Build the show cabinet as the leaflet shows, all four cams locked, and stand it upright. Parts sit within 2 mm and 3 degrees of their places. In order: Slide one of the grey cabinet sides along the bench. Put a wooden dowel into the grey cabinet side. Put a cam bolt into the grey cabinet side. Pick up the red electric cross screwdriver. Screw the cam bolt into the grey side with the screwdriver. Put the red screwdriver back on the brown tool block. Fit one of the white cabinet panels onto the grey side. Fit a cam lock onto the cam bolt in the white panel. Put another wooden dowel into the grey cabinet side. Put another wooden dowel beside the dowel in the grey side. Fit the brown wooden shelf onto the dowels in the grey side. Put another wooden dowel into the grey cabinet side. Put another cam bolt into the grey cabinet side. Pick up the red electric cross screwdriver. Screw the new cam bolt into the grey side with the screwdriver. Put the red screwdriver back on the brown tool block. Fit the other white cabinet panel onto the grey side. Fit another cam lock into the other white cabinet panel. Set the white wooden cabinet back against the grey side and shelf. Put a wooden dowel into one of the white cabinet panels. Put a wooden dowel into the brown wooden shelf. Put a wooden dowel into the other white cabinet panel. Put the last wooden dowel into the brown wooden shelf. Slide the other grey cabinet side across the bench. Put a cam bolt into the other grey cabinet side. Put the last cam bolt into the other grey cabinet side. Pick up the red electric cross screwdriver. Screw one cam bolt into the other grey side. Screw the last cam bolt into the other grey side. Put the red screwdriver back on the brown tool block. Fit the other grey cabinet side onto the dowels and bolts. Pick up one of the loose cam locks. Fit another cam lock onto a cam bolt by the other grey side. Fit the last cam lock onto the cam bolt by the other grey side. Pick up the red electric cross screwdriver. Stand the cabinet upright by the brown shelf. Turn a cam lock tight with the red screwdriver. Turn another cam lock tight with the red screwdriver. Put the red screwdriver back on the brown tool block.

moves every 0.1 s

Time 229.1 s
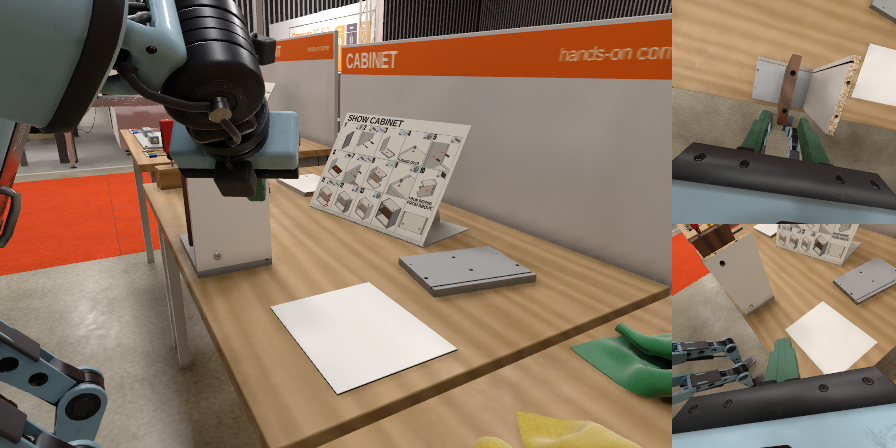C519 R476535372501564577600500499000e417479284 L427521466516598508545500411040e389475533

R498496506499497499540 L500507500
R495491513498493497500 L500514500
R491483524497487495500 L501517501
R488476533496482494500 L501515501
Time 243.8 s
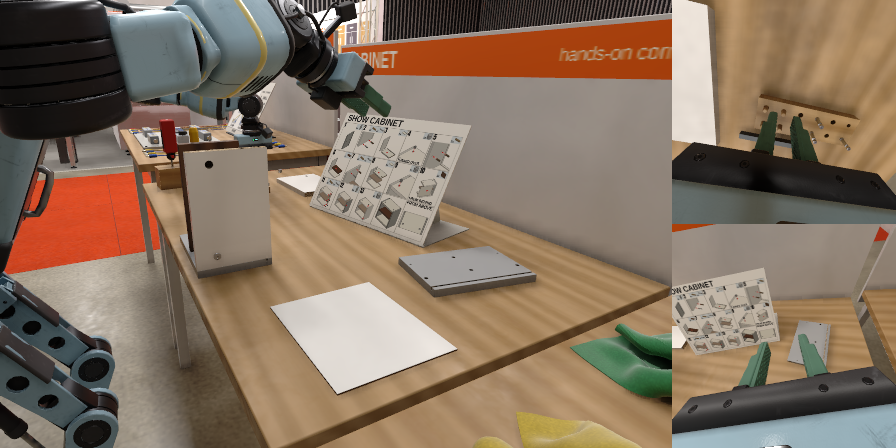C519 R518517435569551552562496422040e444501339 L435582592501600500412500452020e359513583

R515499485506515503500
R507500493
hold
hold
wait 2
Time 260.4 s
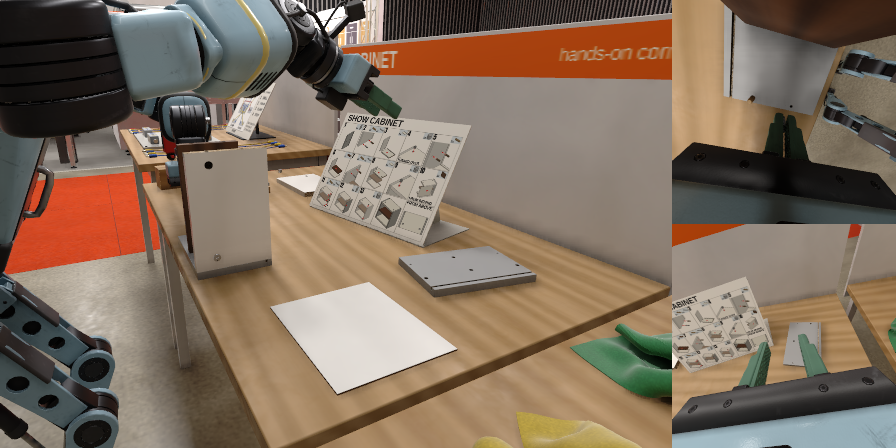C519 R521517432573550547554500416040e444500339 L419583489500600500412500453005e385525559

hold
hold
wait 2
L500504497
L499508494
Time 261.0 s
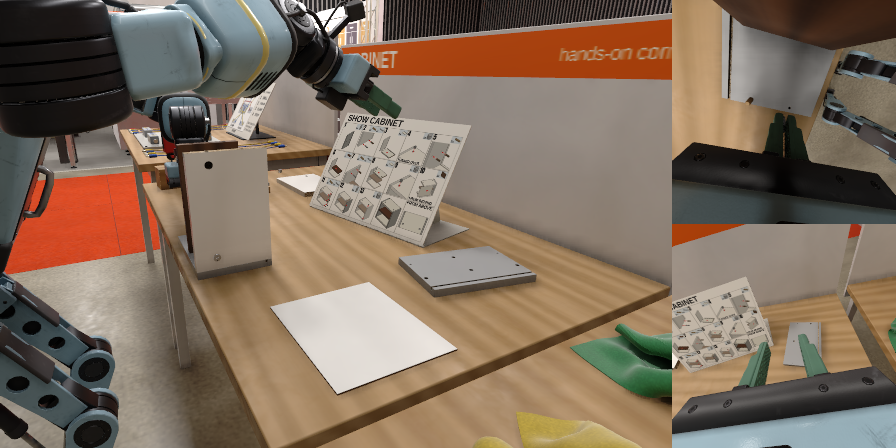C519 R521517432573550547554500416040e444500339 L419583489500600500412500453005e385526559

L498510493
L498508494
L499505496
hold
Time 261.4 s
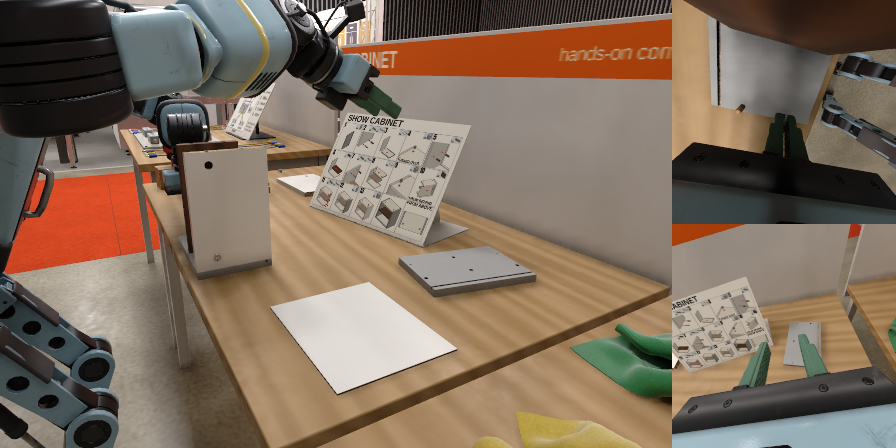C519 R521517432573550547554500416040e444500339 L418587486500600500412500453005e386528557

hold
hold
L499504500
L499507500499502500500
L499506500499512500500
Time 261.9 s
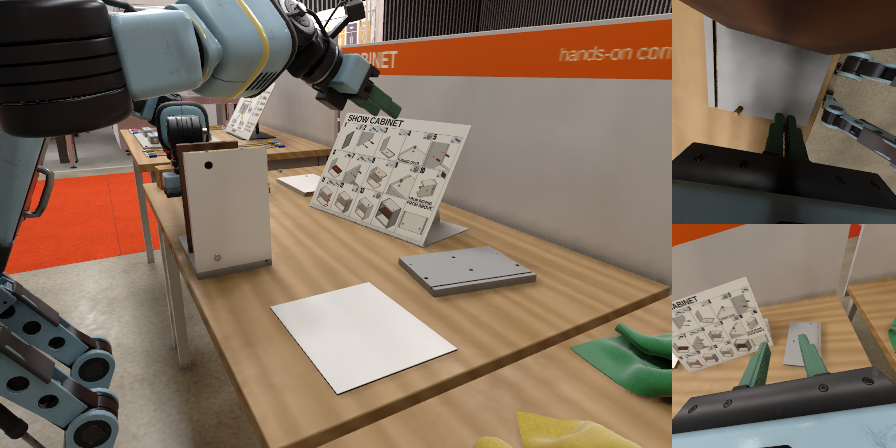C519 R521517432573550547554500416040e444500339 L418588486500600499411499454005e385529557

L499505500500524500500
L499505500500534501500e505489500
L498505500500539501500
L498504501500541500500
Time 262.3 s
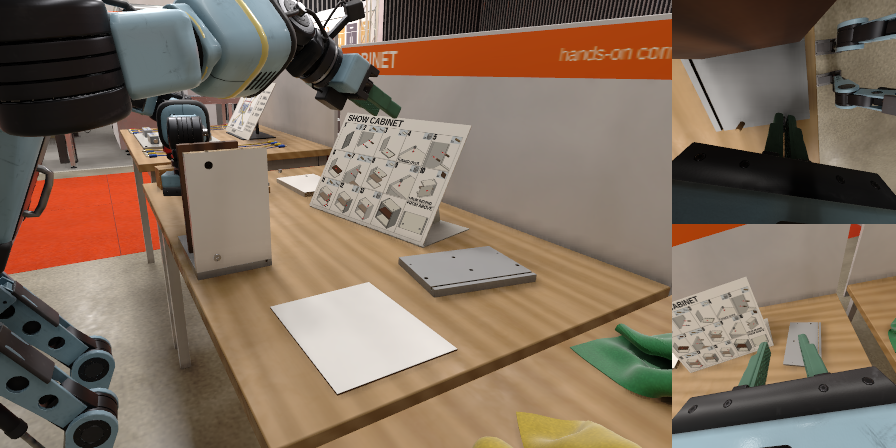C519 R520517432573550547554500416040e444500339 L417588486499600499401499490005e387524557

L498504501500541500500
L499504501500541500500
L499504501500539500500
L499503501500525500500
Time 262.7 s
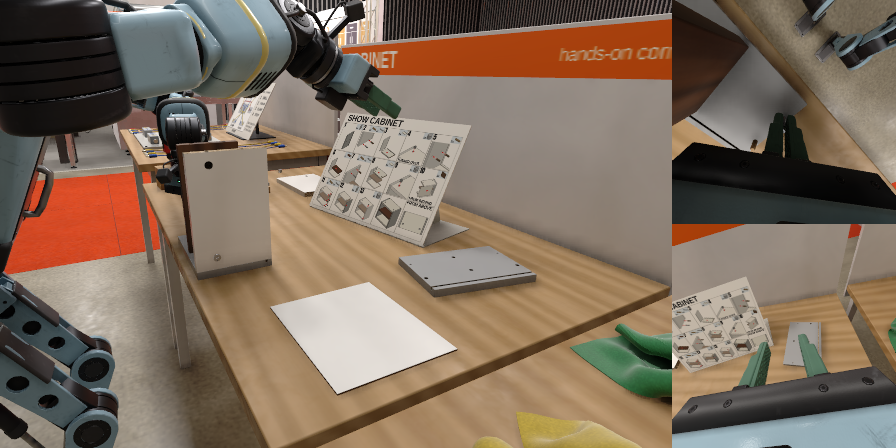C519 R520517432573550547554500416040e444500339 L417589486499600499412500548005e388521557

hold
L500503501500502500500
hold
hold
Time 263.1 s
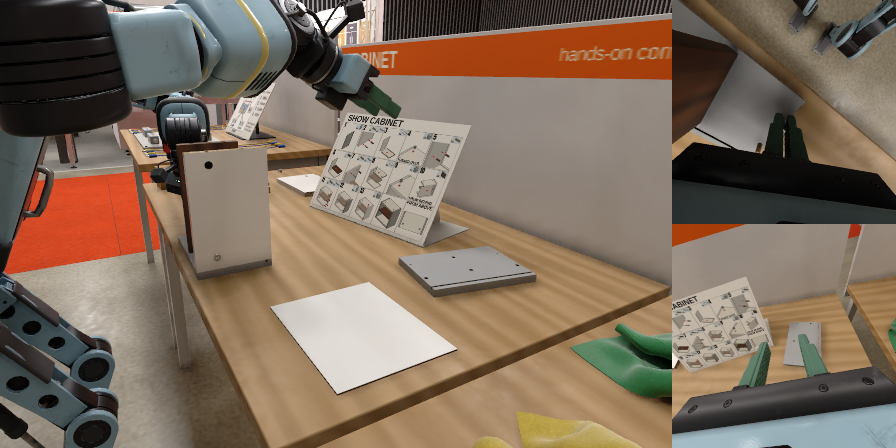C519 R520517432573550547554500416040e444500339 L417589486499600499420500560005e388520557

L500502500
L500501500
hold
hold
L500501500500500500517
